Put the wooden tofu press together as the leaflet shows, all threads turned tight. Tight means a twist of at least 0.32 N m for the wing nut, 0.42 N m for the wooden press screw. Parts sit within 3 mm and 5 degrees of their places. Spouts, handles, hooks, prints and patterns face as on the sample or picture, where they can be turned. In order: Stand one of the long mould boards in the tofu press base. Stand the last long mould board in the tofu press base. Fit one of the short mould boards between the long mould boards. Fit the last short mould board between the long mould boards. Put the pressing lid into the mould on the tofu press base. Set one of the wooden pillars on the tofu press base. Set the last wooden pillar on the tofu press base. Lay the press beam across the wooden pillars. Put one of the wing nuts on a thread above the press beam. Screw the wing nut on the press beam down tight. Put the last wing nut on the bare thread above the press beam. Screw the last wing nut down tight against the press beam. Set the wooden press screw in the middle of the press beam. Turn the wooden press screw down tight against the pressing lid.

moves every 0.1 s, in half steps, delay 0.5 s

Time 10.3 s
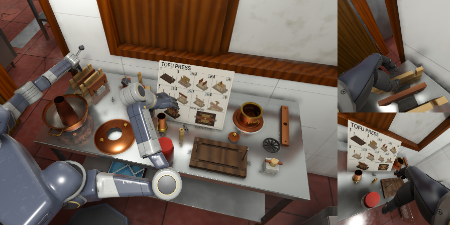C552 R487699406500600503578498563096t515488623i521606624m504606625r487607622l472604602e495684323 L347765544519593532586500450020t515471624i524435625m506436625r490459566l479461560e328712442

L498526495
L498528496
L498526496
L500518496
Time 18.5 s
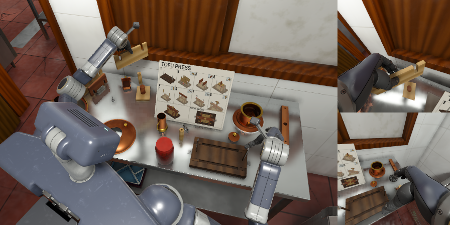C552 R584704376474588541582497557096t515488623i521606624m504606625r487607622l472604602e560710282 L445701508531593522556501417008t515466624i524443625m506444625r490457555l478458550e389691429

R537508480518504513500 L582500432498516499500e544496500
R529506482515502511500 L582504432500516500500
R520504486509502508500 L582504432500518500500
R509502492505502503500 L580506433498518499500
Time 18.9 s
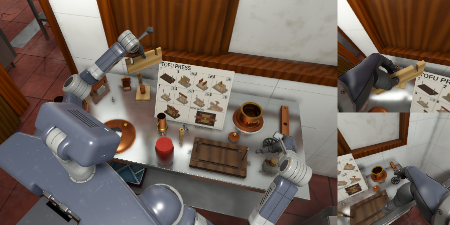C552 R594706371465576554583499555096t515488623i521606624m504606625r487607622l472604602e556718279 L464697493533593517545501410008t515466624i524443625m506444625r490457555l478458550e396690430

R501498498 L580504433498518499500e552494493
L581506434500518500500
L581508434500518500500
L581512431501516498500
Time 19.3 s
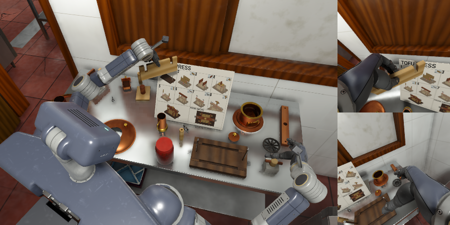C552 R602707367460565564585500553096t515488623i521606624m504606625r487607622l472604602e553722280 L483698478535593513533501406008t515466624i524443625m506444625r490457555l478458550e405690430

L580516433501516498500e557500481
L579520434500518500500e558500478
L579522434498518499500e560502475
L579530434498516499500e558508471
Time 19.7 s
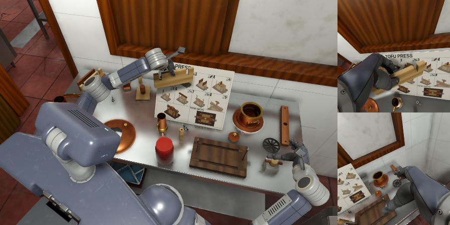C552 R603707367460564565585500553096t515488623i521606624m504606625r487607622l472604602e553723280 L502699463536593508520500402008t515466624i524443625m506444625r490457555l478458550e417689428

L575536437501516498500e556508470
L574542439501516498500
L571548439501514498500
L568556442500514500500
